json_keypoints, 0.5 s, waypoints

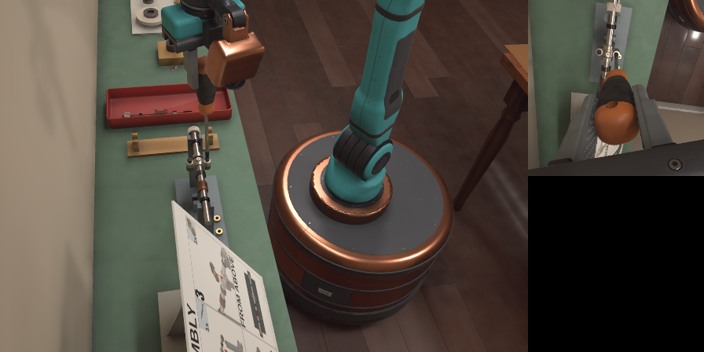R 601 213 1183, 0 1 -100, -98 -20 0, 31. Camera 783 827 1684, -29 -59 -75, -93 36 8
{"arm": {"points": [601.3, 212.1, 1302.7, 626.1, 218.0, 1182.7, 575.9, 207.6, 1182.7]}}

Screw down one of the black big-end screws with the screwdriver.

{"arm": {"points": [602.2, 212.7, 1296.8, 610.9, 216.8, 1176.8, 592.2, 209.4, 1176.8]}}
